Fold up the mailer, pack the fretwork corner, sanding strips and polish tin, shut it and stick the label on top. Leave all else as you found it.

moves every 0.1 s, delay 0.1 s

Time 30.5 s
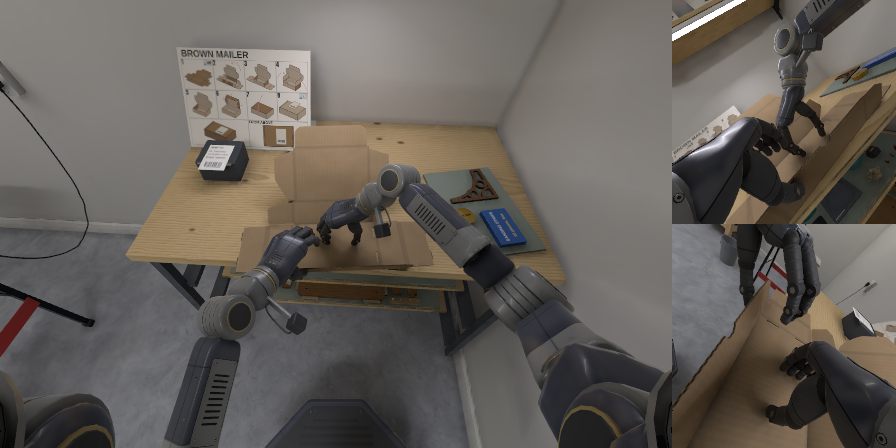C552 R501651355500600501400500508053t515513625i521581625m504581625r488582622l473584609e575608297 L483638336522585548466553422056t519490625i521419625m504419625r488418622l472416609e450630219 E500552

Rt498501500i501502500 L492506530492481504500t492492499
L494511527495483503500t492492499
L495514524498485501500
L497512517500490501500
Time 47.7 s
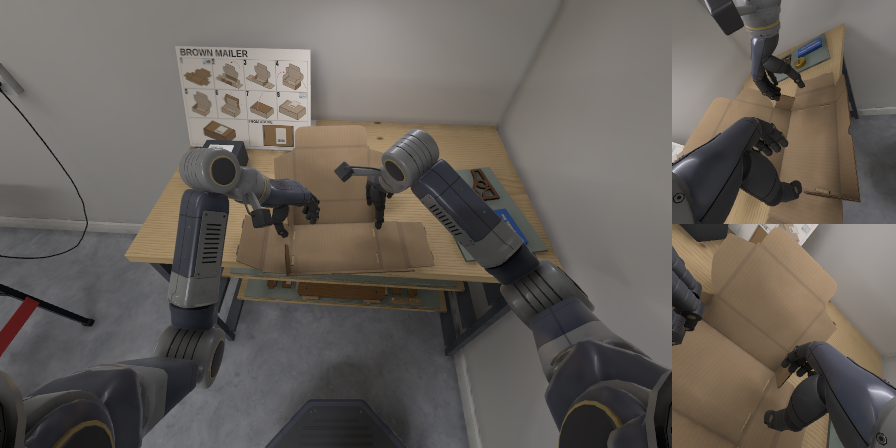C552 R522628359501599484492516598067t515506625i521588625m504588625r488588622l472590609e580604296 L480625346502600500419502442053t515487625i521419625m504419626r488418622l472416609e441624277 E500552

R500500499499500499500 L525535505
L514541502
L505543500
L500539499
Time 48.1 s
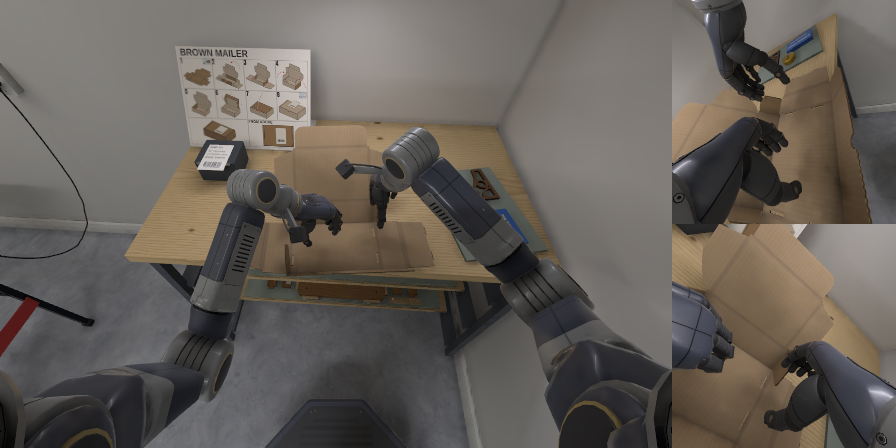C552 R523628359501598482493518598067t515506625i521588625m504588625r488588622l472590609e580604297 L490641348501600501417501444053t515487625i521419625m504419626r488418622l472416609e444626274 E500552

L498529499
L499520499
L499515499
L499515498t499500500
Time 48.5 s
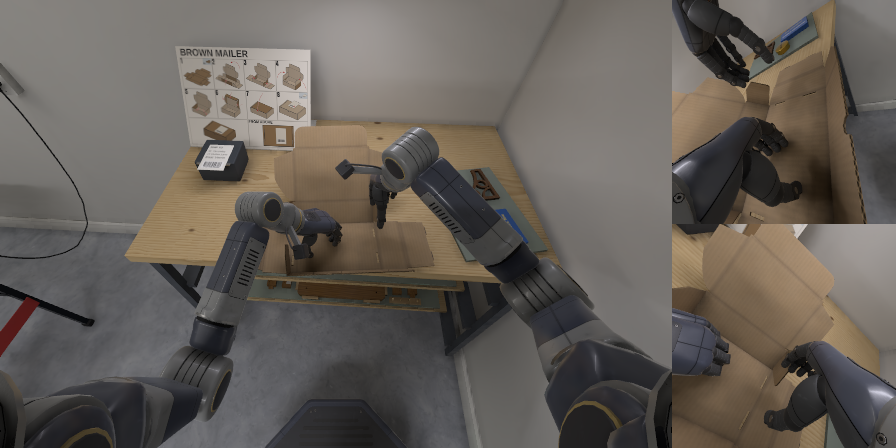C552 R523628360501598483493518598067t515506625i521588625m504588625r488588622l472590609e580604297 L490651349501600501417502444054t516488624i521419625m504419626r488418622l472416609e445628268 E500552

L499516498
hold
hold
Lt499498501m500499500
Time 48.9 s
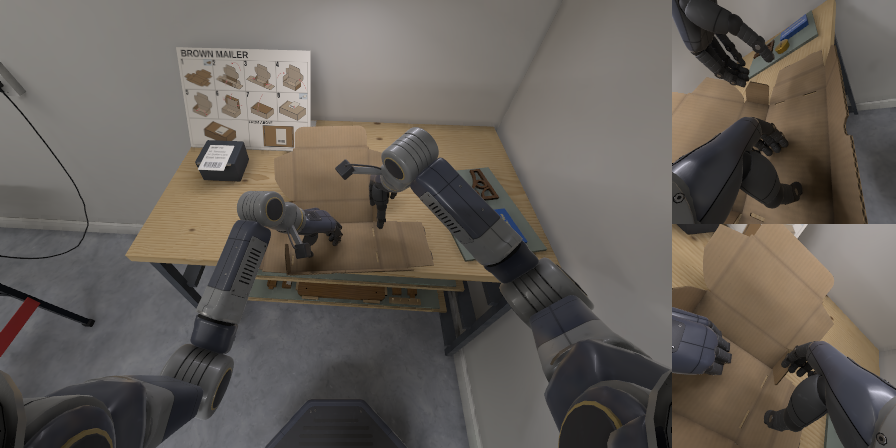C552 R523628360501598483493517598067t515506625i521588625m504588625r488588622l472590609e580604298 L490651350500600501417501444054t516489624i521420625m504420625r488418622l472416609e444628270 E500552

L498515497
Lt498497501m500498500
R499499500
hold
R499499500
hold
Lt497497500i499499500
hold
Rt500496500i500504500m500502500 Lt497496500
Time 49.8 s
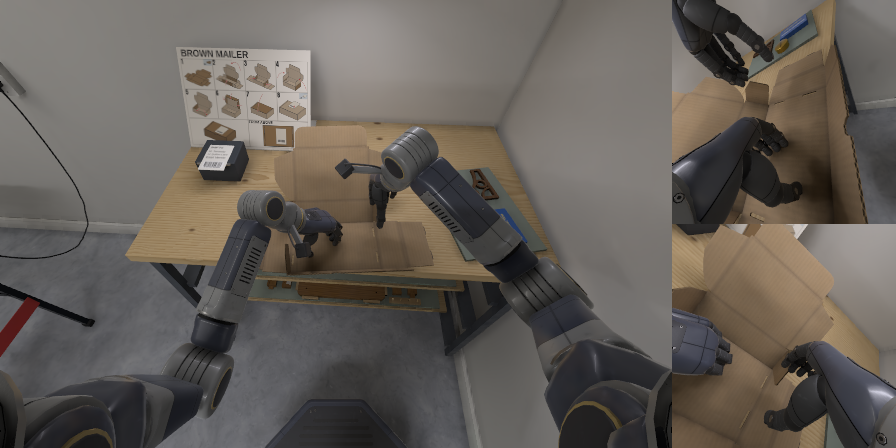C552 R523628360501598483493517598067t515506625i521588625m504588625r488588622l472590609e580604298 L490651350500600501417501444055t515488624i521419625m504419625r488418622l472416609e444628270 E500552

Rt500484499i501518496m500511498r500506499l500502499
Rt500470492i500531488m500522494r500517496l500507497
Rt498467485i500531485m500530489r500530491l498523487
Rt501474484i500520489m500527488r500530488l497531479 Lt497496501m500501501
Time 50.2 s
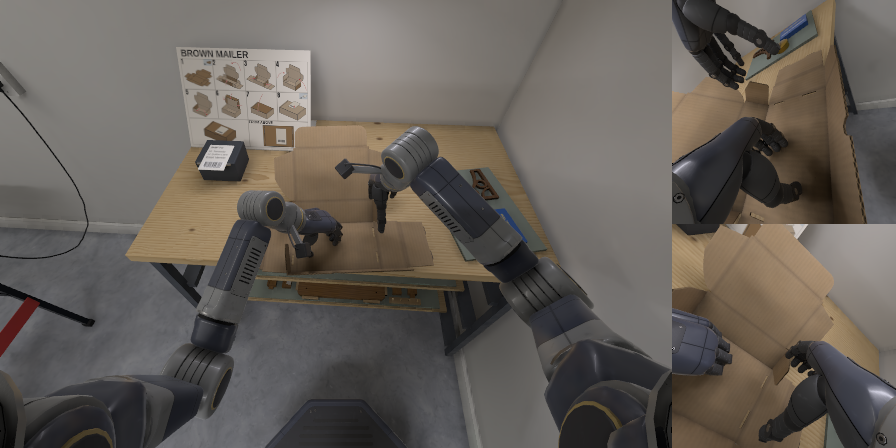C552 R523628360501598483493517598096t515483621i521613618m504605621r487601619l473593608e580604298 L490651350500600501417501444055t515488624i521419625m504418625r488418622l472416609e445628270 E500552

Rt499487490i500512492m500517491l497527478
Rt501496495m500511493r500511493 Lt497495501
Rt500499498r500507494 Li501500500
R499501500r500505496
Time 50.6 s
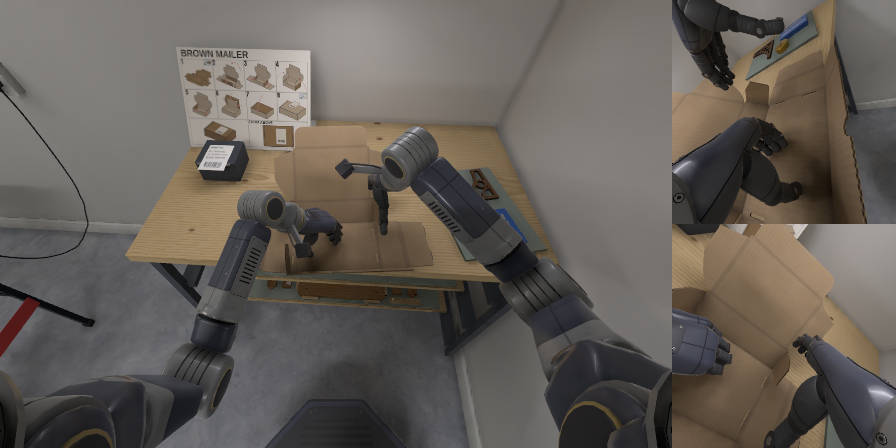C552 R523628360501598483493517598096t515464607i521629607m504629609r487627607l470624585e580604298 L490651350500600501417501444055t515488625i520419625m504419626r488418622l472416609e444628270 E500552

R499511499501500500500t500499499
R499523497502501500500 Lt497495500
R500523493 Lm500501500
R500513490
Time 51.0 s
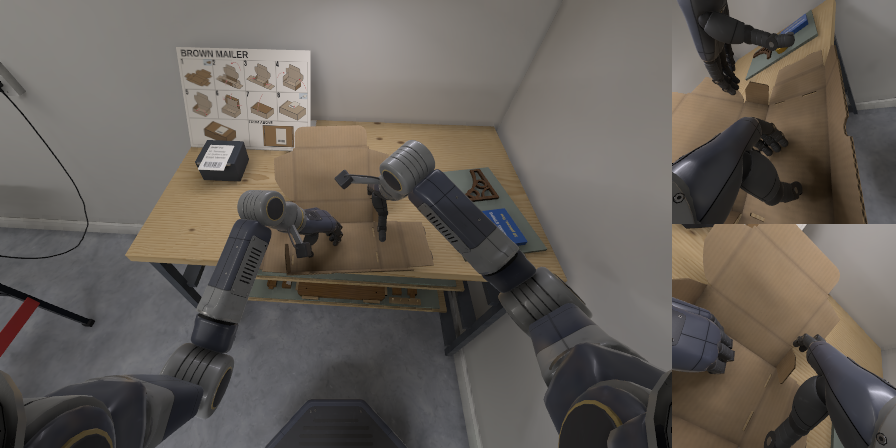C552 R523634359501599484494516599096t515464606i521630607m504631608r487631604l469625584e580607296 L490651350500600501417500444054t515488625i521419625m504419626r488418622l472416609e444628270 E500552

R500505488 Lt497494499
R500502486
R500502485
R499502485m500498501 Li500501500
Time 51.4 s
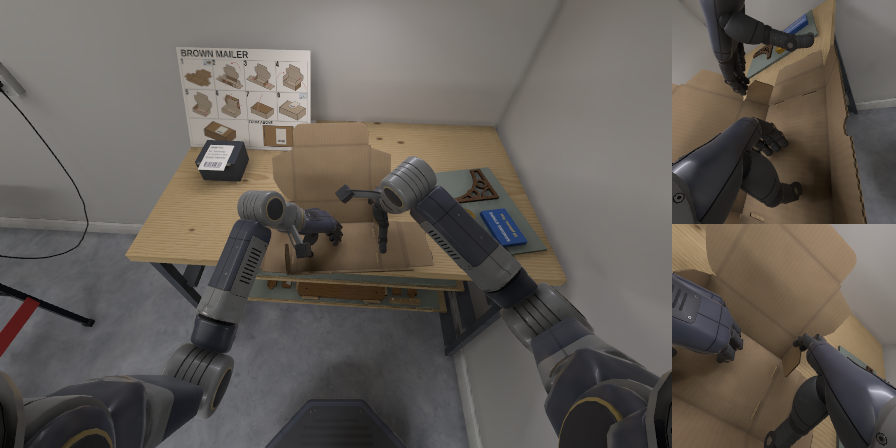C552 R523636354501599485494515599096t515464606i521630607m504632607r487631604l469625584e581611291 L490651350500600501417501444055t515488624i521419625m504419625r488418622l472416609e445628270 E500552

R500504485500500500500e504505490
R500507485501500500500m501497502 Lt497493500
R501512485504500500500
R500516486508500500500
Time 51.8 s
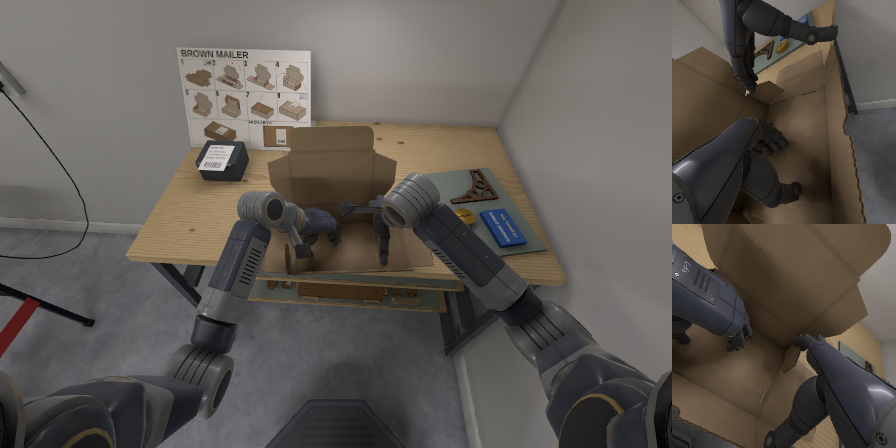C552 R523638347501599488494512599096t515464606i521630607m504632607r487631604l469625584e583614286 L490651350500600501417501444055t515488624i521419625m504419625r488418622l472416609e445628270 E500552

R500519490512500500500 Li499501500m501502500
R500518496514500501500m500497503 Lt497493500
R499513500510499501500m500497503
hold
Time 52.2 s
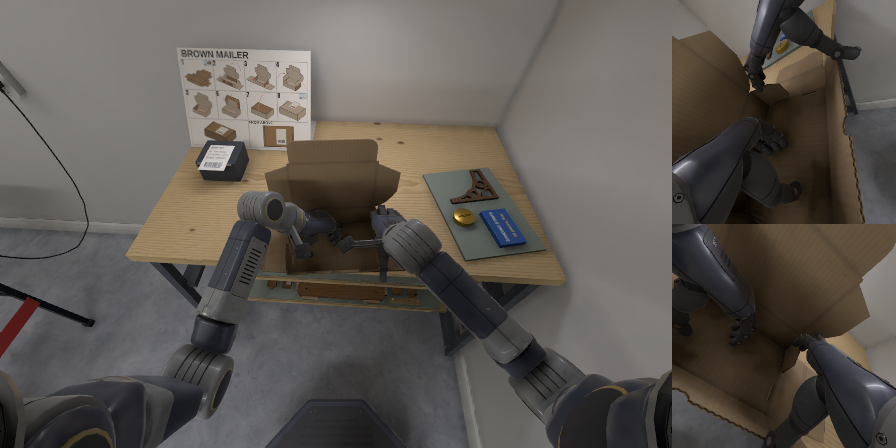C552 R524643344499600509494491599096t515463606i521630607m504631607r487631604l469625584e583623269 L490651350500600501417501444054t515488624i520419625m505419625r488418622l472416609e444628270 E500552

Rm500496502
hold
Rt500503502i500497502m500495504r500497502l501497503 Li501500500m499501499
R500503502t500510508i500489509m500489509r500489509l502491510 Lt498493501m499501500
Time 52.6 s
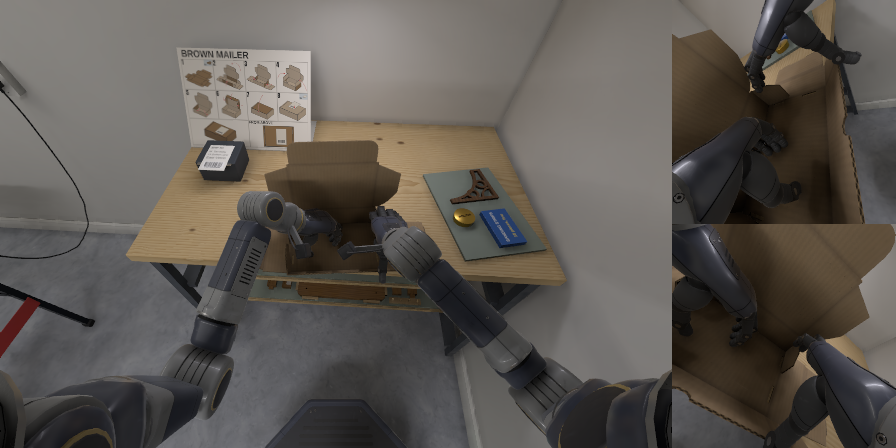C552 R523644345499599511493489599096t515464606i521630607m504630608r487631604l469625584e582625266 L490651350500600501417501444053t515487624i520419625m505419625r488418622l472416609e445628270 E500552

R500503504t500512510i500489510m500488510r500488510l502491510 Lm499500500
R500503505t500506506i500489509m500488510r500489509l501491509
R500505505t500495495i500488508m500486509r500488508l501490508 Lm500499500
R500506506i500492504m500485508r500494503l500495504
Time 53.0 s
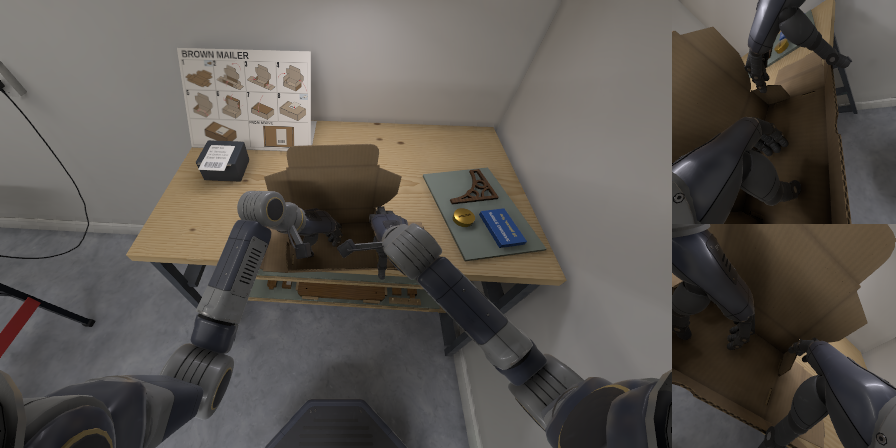C552 R523642346499599512493488599096t515471614i521617618m504624616r487617616l472613596e582624268 L490651350500600501417500444052t514486625i521419625m504420625r488418622l472416609e445628271 E500552

R500507506t500499499i500497501m500496501r500496502l500497502
R500507505t500508506i500497501m500496501r500498501l500499501 Lt499495500
R500507505t500509506i500497501
R501506506i500498501 Lt499496499
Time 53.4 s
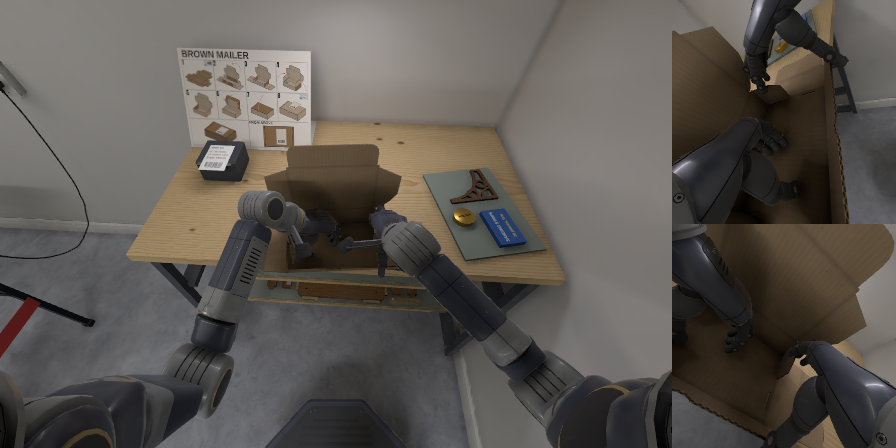C552 R523642347499599513493487599096t515471613i521610621m503619617r488611619l472609599e582624269 L490651350499600501417500444052t514486625i521419625m504419625r488418622l472416609e445628271 E500552

R501506506t500504502i500498501m501497502r500498501l500498501
R501506506t500503502i500498501m501497503r500498502l500497502e503495509
R501506506t500503502m500497503r500497502
R501506506t500503502i500497502l500498501 Li499500500
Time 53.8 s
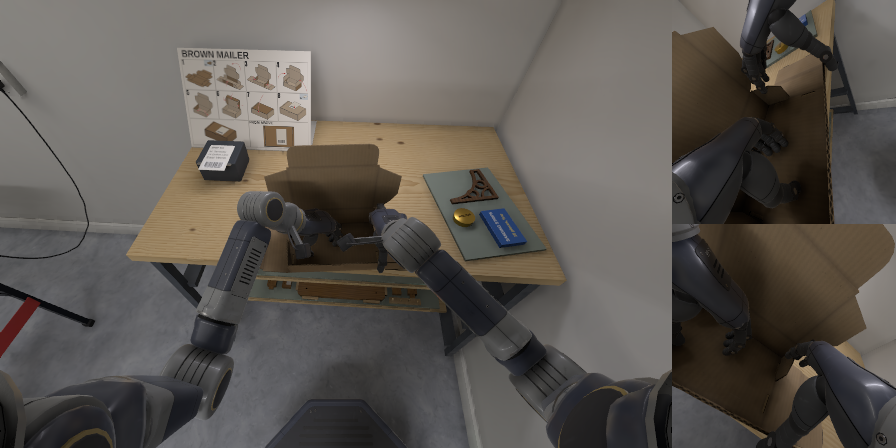C552 R523641348499599513493487599096t515476616i521607623m504614619r488609621l472606601e583623271 L490651350500600501417501444053t514486624i521419625m504419625r488418622l472416609e445628270 E500552

R500506506t500504502i500497502m500498503r500498500l500498501 Lt500496501
R500507505t500506502i500495502m500498503r500497500l500498501
Rt500507503i500495502m500498503r500497500
Rt500508503i500494502m500496503r500496500l500497502 Lt500497501
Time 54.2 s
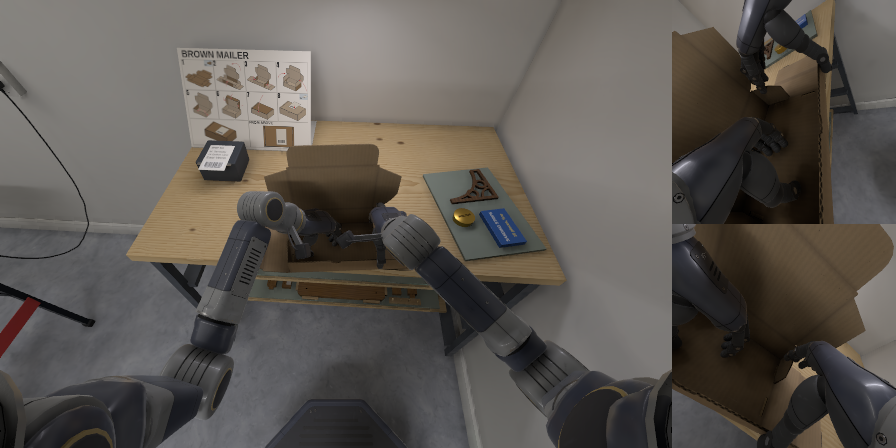C552 R523641349499599513493487599096t515482619i521603625m504610621r488605622l472603603e583622272 L490651350500600501417501444052t514486624i520419625m504419625r488418622l472416609e445628270 E500552

Rt500508503i500494502m500495504
Rt500508502i500495501r500497500
Rt500508502i500496501m500494503l500498501 Lt500498501i501499500m500499500
Rt500509502i500496501m500493503r500498500 L498503499t500500501i501498500m500498500r500498500l500498500
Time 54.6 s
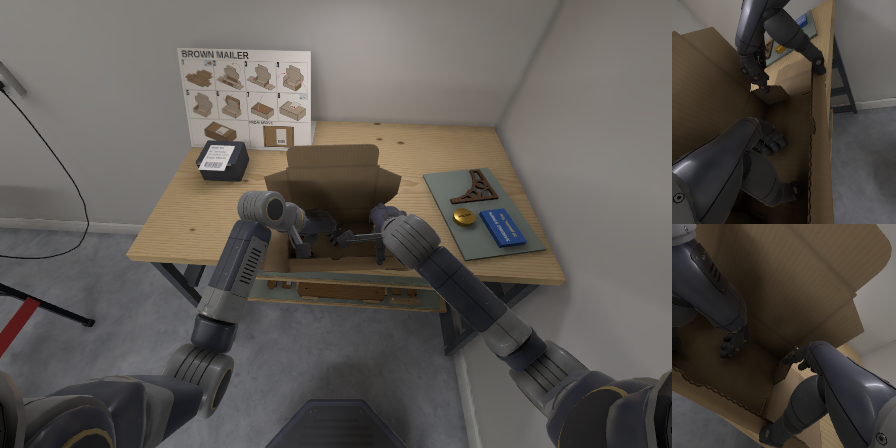C552 R523640350499599514493486599096t515490622i521595627m504609623r488601621l472601604e583622272 L490651350500600501417500444052t514486624i520419625m504419625r488418622l472416609e445628271 E500552

Rl500499501 L497483499
Rt500503501i500500499m500495503 L497463501t501503500
Rt500499500i500503499m500495503 L497452501t501503499
Rt500496499i500505499r500499500 L496453500502499497500
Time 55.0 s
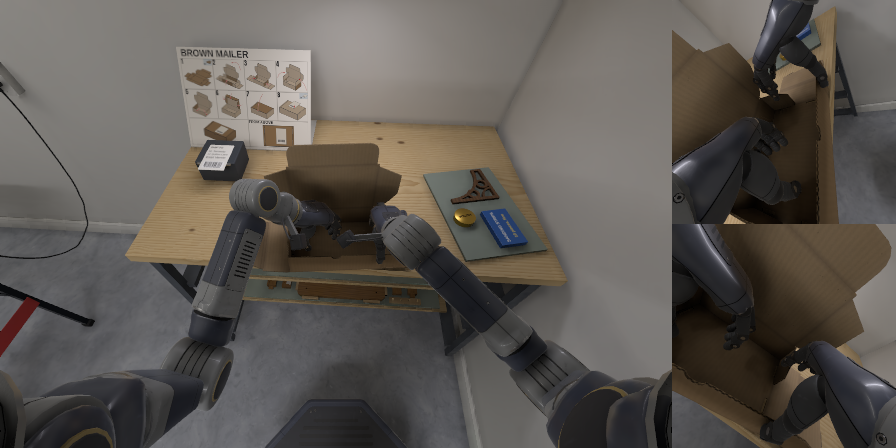C552 R523640349499599514493486599094t515491622i520592628m504609623r488600621l472598606e584622271 L489641349501600501417501444055t515487625i521417625m504418625r488417622l472414609e444627272 E500552

Rt500495498i500507498m500496502 L494456501504497495500
R501510500t500495498i500507498 L491462506505495492500t500501500
Rt500497499m500497502 L490469512507493489500
Rt500501500i501503499m500496502 L492479518508493489500
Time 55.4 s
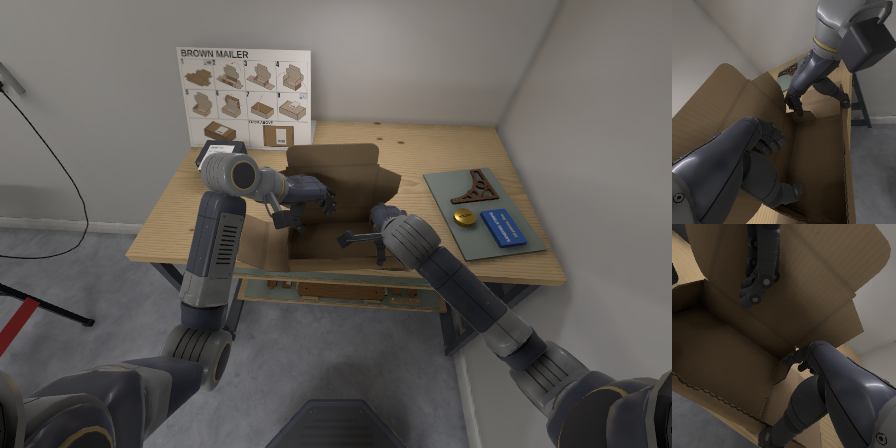C552 R523640349499599514493486599096t515484620i520595627m504609623r488599621l472598606e584622271 L486622351510599508421513440057t515489624i521417625m504418625r488417622l472414609e443624278 E500552

Rt500506502i500501499m500495502 L495489524507494491500
Rt500508503i500500499 L498496520504496494500
Rt500508503m500494503 L500499509
Rt500505501 L494503491498500502500
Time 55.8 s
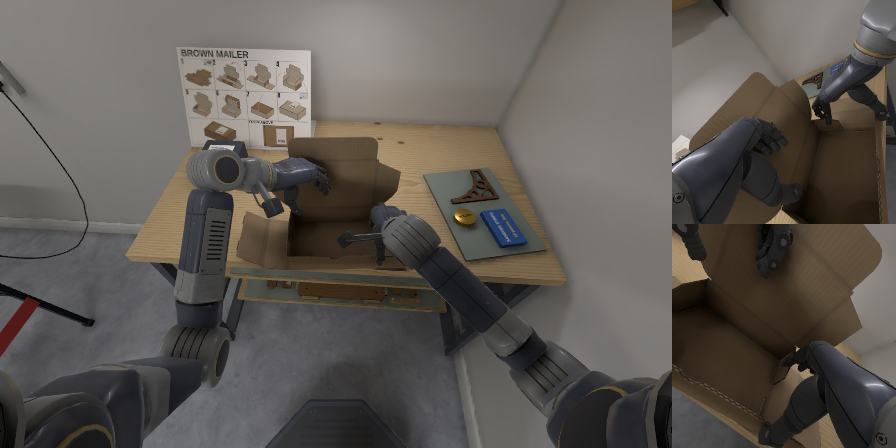C552 R523640349499599514493486599096t515488622i520591628m504609623r488599621l472598606e584622271 L484618359520596518428527436057t515489624i521417625m504418625r488417622l473415610e443624278 E500552

Rt500501500i501506499m500495503 L485508472492500506500
Rt499497499i501507498l500501500 L477511461489499508500
Rt499495498i500507498m500496502 L473510460488498507500
Rt499496498 L467509465491494502500
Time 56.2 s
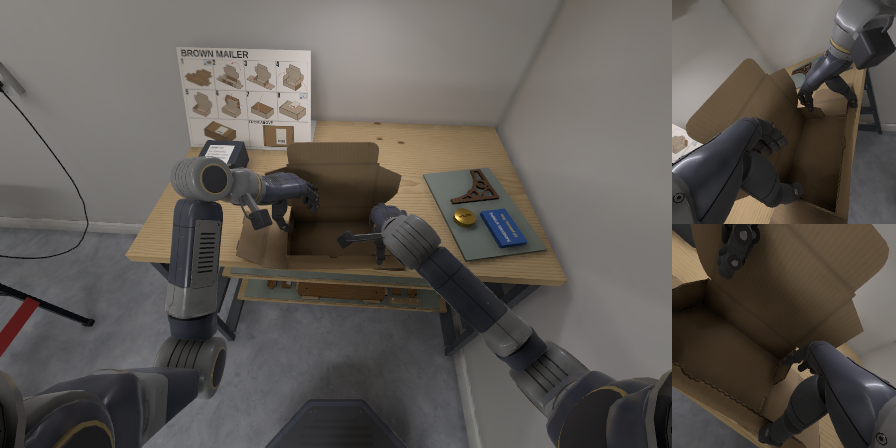C552 R523640349499599514493486599096t516487621i521594627m504609623r488599621l472598606e584622271 L477621347512599507427514433057t515489624i521417625m504417625r488416622l472414609e442626274 E500552

Rt500497499i500506498 L459507473495487496500
Rt500501500i500504498 L453505479498482492500
Rt500506502i500502499m500495502 L452503482499481490500
Rt500509503i501500500m500494503 L452503483499481490500
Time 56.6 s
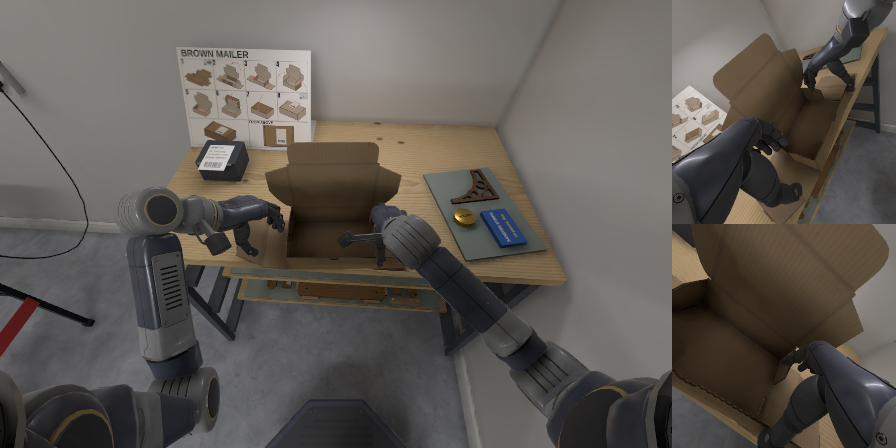C552 R523640349499599514493486599096t515484620i520594627m504609623r488599621l472599605e584622271 L459623335519598504444515418057t515489624i521417625m504417625r488416622l472414609e442630262 E500552

Rt500508503m500493503 L453503484500480490500
Rt500504501i500502499 L466503488500485493500
Rt500501500i500504499m500494502 L486502495
Rt500497499i500506498m501495502 L498501500499499500500
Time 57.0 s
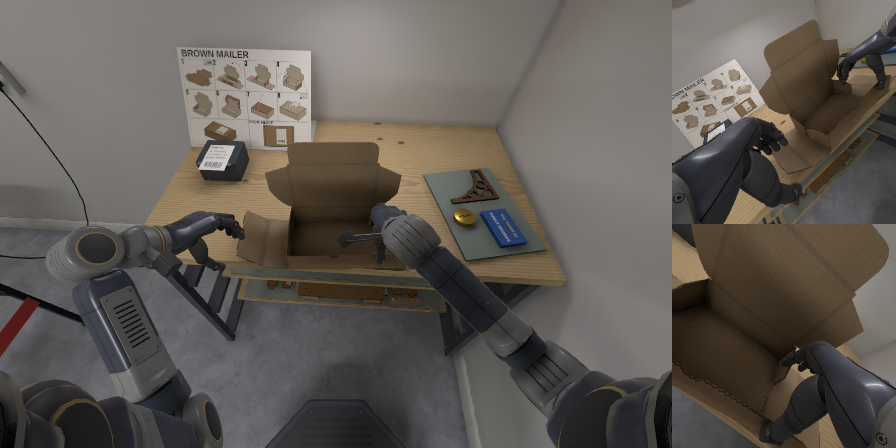C552 R523640349499599514493486599096t515490622i521591628m503610623r488599621l472599605e584622272 L443624329530595511468521408057t515489624i521417625m504417625r488416622l472414609e444633252 E500552

Rt500496499i500507498
Rt500496498i500507498m500496502
Rt500497499
L501500501
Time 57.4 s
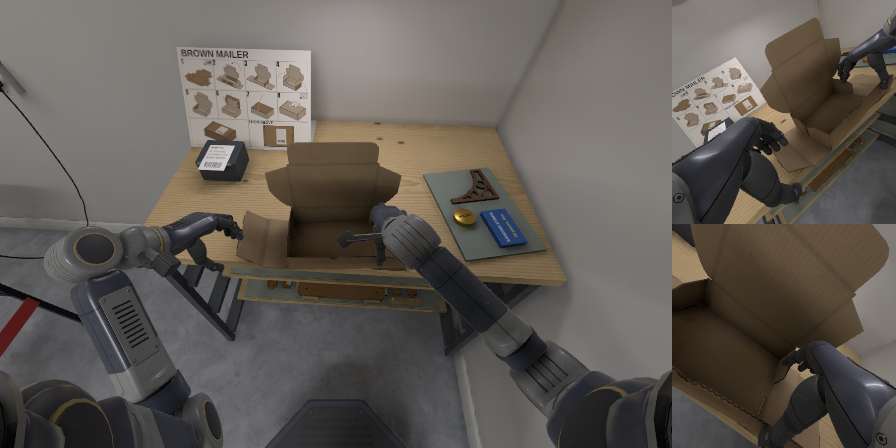C552 R523640349499599514493486599096t515484620i521594627m504609623r488599621l472599605e584622271 L443624329530595510468520407057t515489624i521417625m504417625r488416622l472414609e444633251 E500552

Rt500504501i500503499m500495502
Rt500507502i500501499m500494502
L501500501
Rm500494503
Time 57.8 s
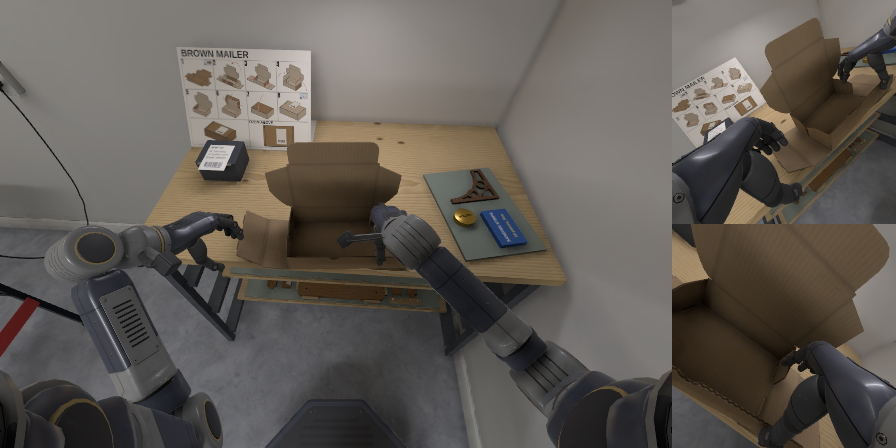C552 R523640349499599514493486599096t515487621i520592628m504610623r488599621l472599605e584622271 L443624329530595510468520408057t515489624i521417625m504417625r488416622l472414609e444633252 E500552

hold
Rt500500501i500505499
Rt500498499i500506498m500495502 L496508502499497497500t500498500i500502500r500502500l500502500
Rt500497499i500506498 L487524505496492490500t500491500i500505500m500502500
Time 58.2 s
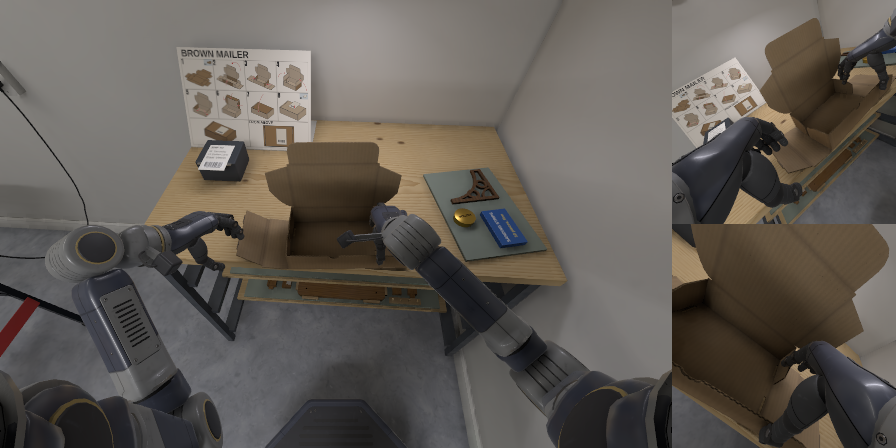C552 R523640349499599514493486599096t515488622i520593628m504610623r488599621l472599605e584622271 L443625329530595510468520407057t515489624i521417625m504417625r488417622l472414610e444633252 E500552

Rt500497498i501505498m500496502 L480536506493488484500t500497500i500502500m500501500
Rt500498499 L478539505492486483500t500501500m500501500
Rt500502501i500504499m500495503 L484536504494489487500
Rt500507502i500502499m500494502 L497529502498494494500
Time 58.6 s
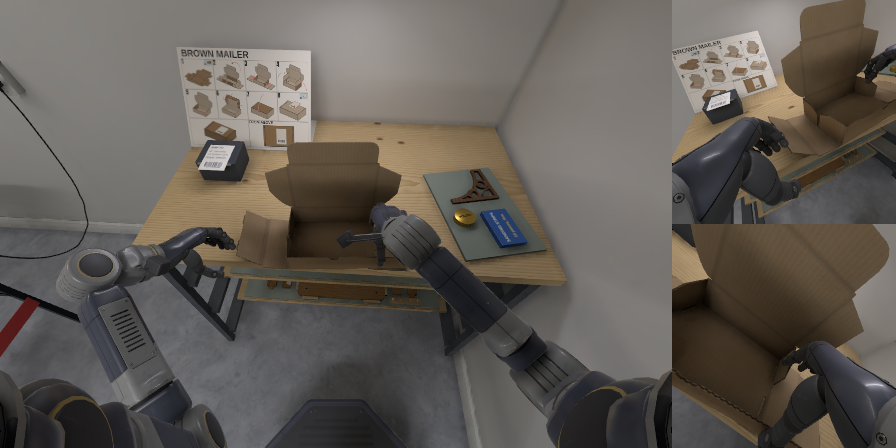C552 R523640349499599514493486599096t515484620i521594627m504609623r488599621l472599605e584622271 L436639331549587509489516402052t515486624i521420625m504419625r488418622l472416610e447633247 E500552

Rt500510503i500499500m500493503 L511522500
Rt500506502i500501500 L522515500500500500500
Rt500502501i500504499m500494503 L525508500500499502500
Rt500498499i500506498m500495502 L523500499501497506500
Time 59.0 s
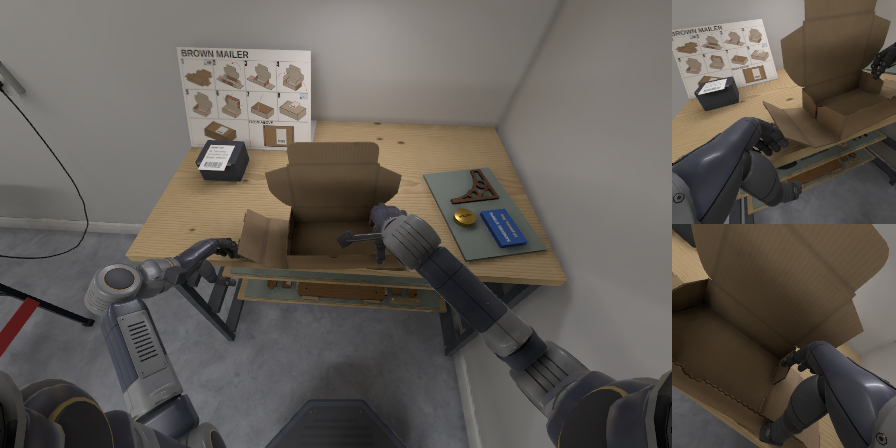C552 R523640349499599514493486599096t515490622i521592628m504610623r488599621l472599605e584622271 L441648331552585509493515401053t515487624i521420625m504419625r488418622l472416610e450633242 E500552

Rt500496499i500505499 L519493499502498509500i500499500
Rt500496498i500506498 L515489500504502510500
Rt500497499m500496502 L512488501505508511500
Rt500498499i500504499 L509487502506513512500
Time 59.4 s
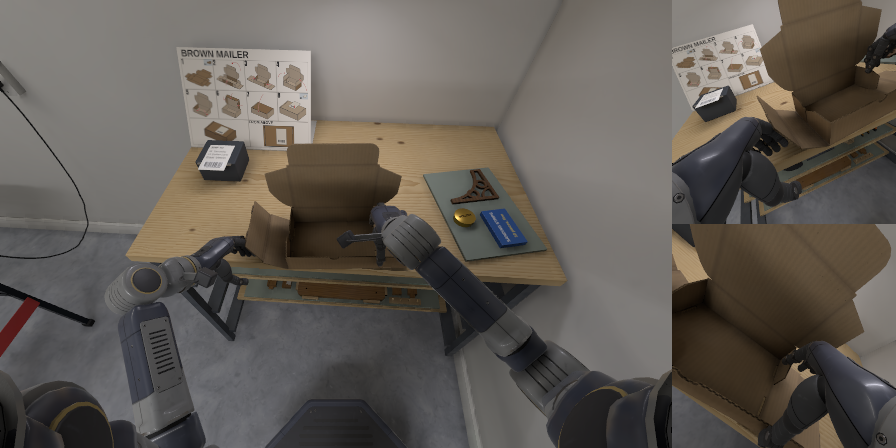C552 R523640349499599514493486599096t515485620i520596627m504609623r488599621l472599605e584622271 L448645331540591513490518402054t515487624i521419625m504419625r488418622l472416610e452633235 E500552

Rt500502501i500503499m500495502 L507484504508518510500
Rt500507503i501500500m501494503 L507479507511522505500i499500501
Rt500508503i500498500 L509478510513525502500
Rt500506501 L513483512515528501500
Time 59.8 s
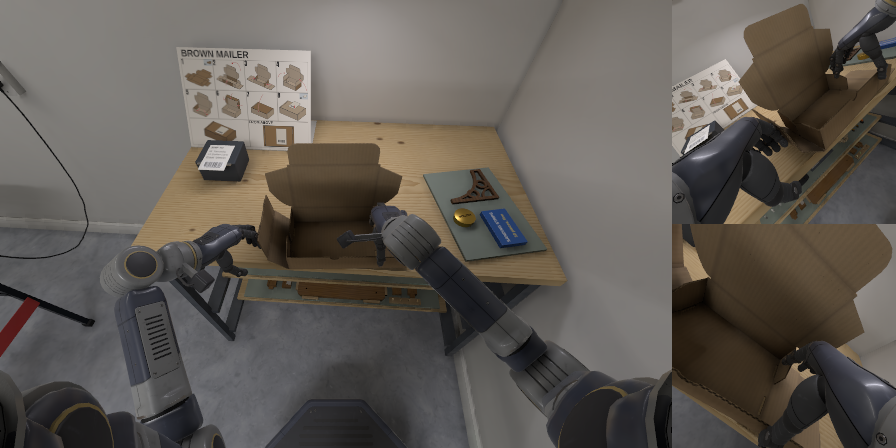C552 R523640349499599514493486599096t515486621i521594628m504610623r488599621l472599605e584622271 L451637334532593516460529413053t515487624i520419626m504419625r488418622l472416610e449633241 E500552

Rt500501500i500504499 L513490510513524501500
Rt500497499i500507498m500495502 L507496505506512500500i501499500
Rt500496499 L502499502501503500500
Rt500497499i500506498m500496502 Li501498499
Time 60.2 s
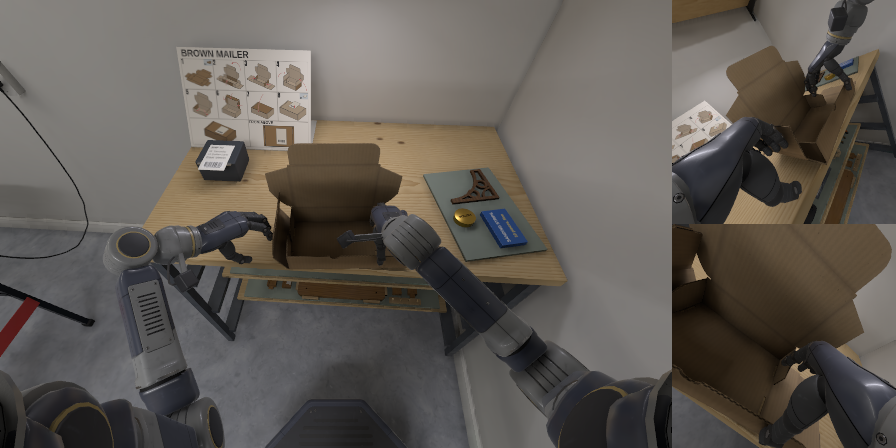C552 R523640349499599514493486599096t515486621i520594628m504609623r488599621l472599605e584622271 L455633337536591520438539431053t515487624i520421626m504419625r488418622l472416610e445633250 E500552

Rt500498499 Li501497499
Rt500498499 L503500501501503500500
Rt501500500 L509500506505511499500i501497500
Rt500504501i501503499m501495502 L515500511509518497500
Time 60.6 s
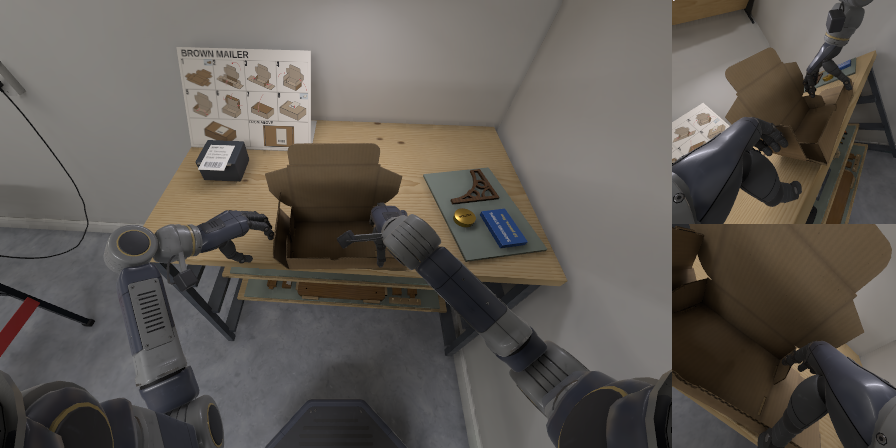C552 R523640349499599514493486599096t515482620i520595627m503610623r488599621l472599605e584622271 L456633338536591520436540435053t515487624i521420625m504419625r488418622l472416610e445633251 E500552

Rt500507502i500501499m501494502 L519502513510521495500
L520505514509522494500
Ri500503499 L520508516508522494500
Rt500501501 L520509516506520495500i500497501
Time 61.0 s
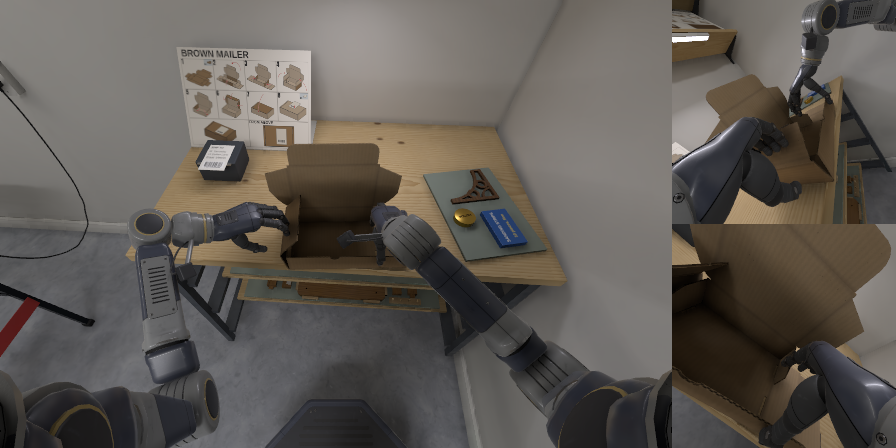C552 R523640349499599514493486599096t515488621i520592628m504610623r488599621l472599605e584622271 L464634343549585519423553465053t515487624i522419625m504419625r488418622l472416610e442631260 E500552

Ri501506498 L517508514503515498500
Rt500499500m500494503 L513507512501510501500
Rt500498499i500507498m500495502 L512507510500509502500i499499500
Rt500497499 L512507511500508503500
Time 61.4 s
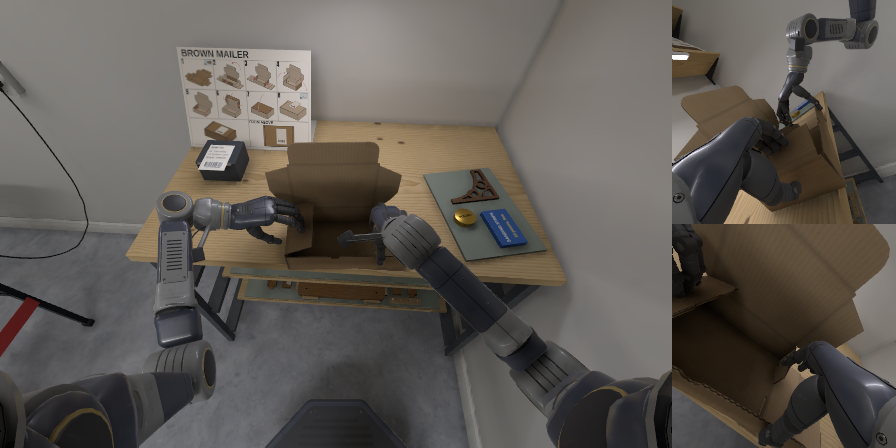C552 R523640349499599514493486599096t515486621i521593628m504610623r488599621l472599605e584622271 L471637349555583511419556484054t515487624i522417626m504419625r488418622l472416610e439627271 E500552

Ri500506498m500495502 L512507511499508503500i499501500m500500501
L511506510499508504500i500502500
Rt500501500i501512496m500498501r500511499l500509495 L506506507500505509500i500500499
L504507504500503514500t499493500i500501500m500501500r500505500l500505500
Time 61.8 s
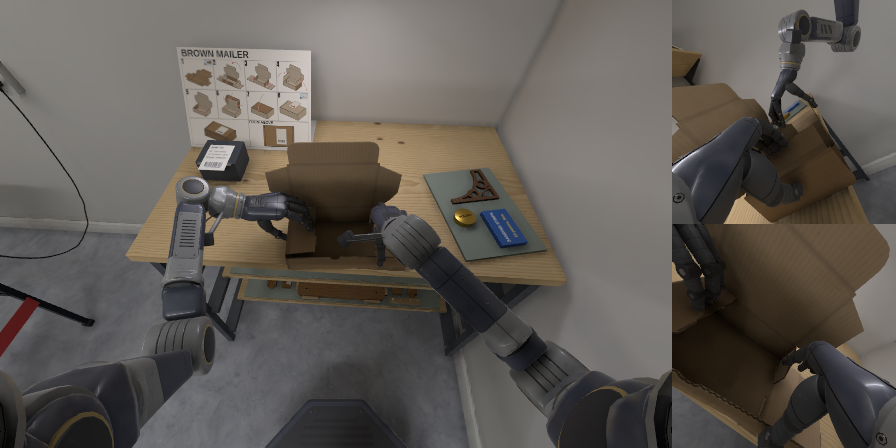C552 R523640349499599514493486599096t515484620i521595627m504610623r488599621l472599605e584622271 L475639353551586504414551494057t516490624i521418626m504419625r488418622l472416610e438622280 E500552

L502509502499503517500t499490500i500502500m500502500
Rt500497499i500510496m500499501r500502499 L500510501499504520500t500491499
Rt500500501i500508497m500498502l500501499 L498512501500504521500i500503500m500503500
L497511501501504519500t500495500i500503500m500503500r500502500l500502500
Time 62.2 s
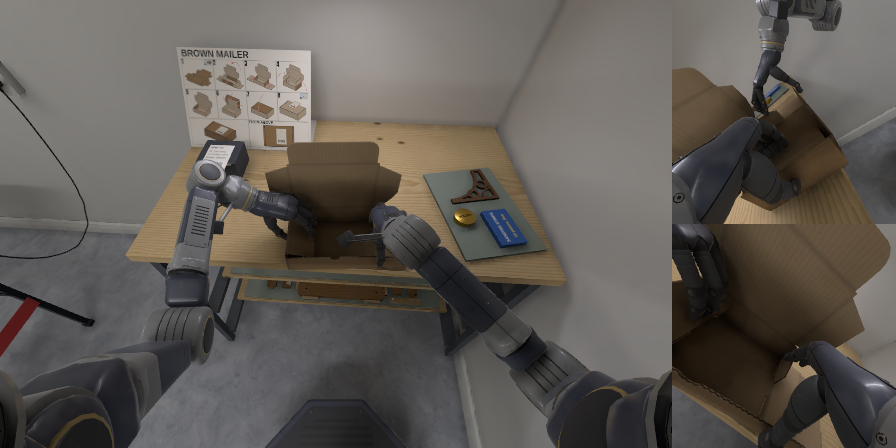C552 R523640349499599514493486599096t515483620i521604625m504611622r488610620l472607600e584622271 L474643354527596500404527499048t516482624i521420625m504420625r488423622l472421609e437620284 E500552

Rm500498503 L498506500501502511500t500496500i500503500m500504500r500503500l500503500
Rl499502499 Lt499507500i500498500m500498500r500495500l500495500
Rm500497503l499502499 Lt499508500m500496500
R500500500500500500500
